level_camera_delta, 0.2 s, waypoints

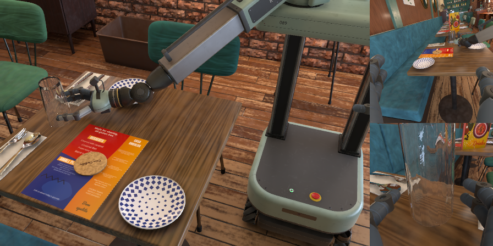R -383 639 868, -99 13 -7, -7 -1 100, 89, tips 0 -55 145, 12 53 147, -12 51 146. L 370 454 545, -99 7 15, 16 21 97, 126, tips 0 75 145, 12 -74 147, -12 -74 147. Camera 687, -1 63 77, 100 2 0

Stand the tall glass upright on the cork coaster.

R477507498500500500493t500504500i500496500m500495500 L500500500
